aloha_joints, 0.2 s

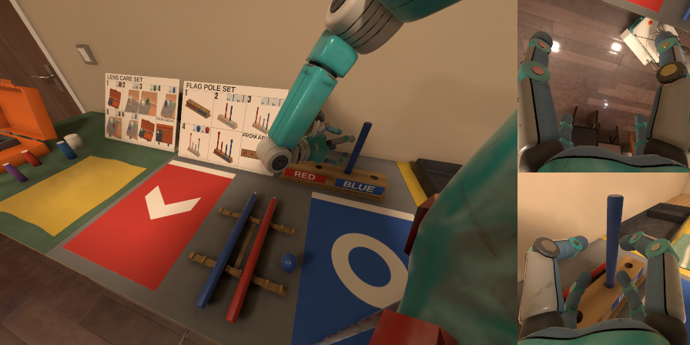R joints 66 42 -126 83 73 -114 -47, 304 -517 991, -34 -94 -7, -65 29 -71, 50, tips 0 -32 123, 32 0 123, 0 32 123, -32 0 123. L joints 88 55 -62 90 -81 103 -35, 491 225 1272, 0 0 -100, 0 -100 0, 126, tips 0 73 123, 73 0 123, 0 -73 123, -73 0 123. Torso joints 629. Base. Head -42 39. Camera 140 -57 1235, 58 -52 -63, -67 -74 0
[1.533, 0.952, -1.086, 1.562, -1.419, 1.791, -0.610, 1.00, 0.000, 0.073, 0.123, 0.073, 0.000, 0.123, 0.000, -0.073, 0.123, -0.073, 0.000, 0.123, 1.154, 0.742, -2.194, 1.445, 1.267, -1.989, -0.812, 0.40, 0.000, -0.032, 0.123, 0.032, 0.000, 0.123, 0.000, 0.032, 0.123, -0.032, 0.000, 0.123, 0.629, 0.000, 0.000, 0.000, -0.733, 0.681]

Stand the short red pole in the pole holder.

[1.534, 0.952, -1.086, 1.561, -1.418, 1.792, -0.611, 1.00, 0.000, 0.073, 0.123, 0.073, 0.000, 0.123, 0.000, -0.073, 0.123, -0.073, 0.000, 0.123, 1.237, 0.904, -2.093, 1.455, 1.343, -1.865, -0.943, 0.40, 0.000, -0.032, 0.123, 0.032, 0.000, 0.123, 0.000, 0.032, 0.123, -0.032, 0.000, 0.123, 0.628, 0.000, 0.000, 0.000, -0.733, 0.681]
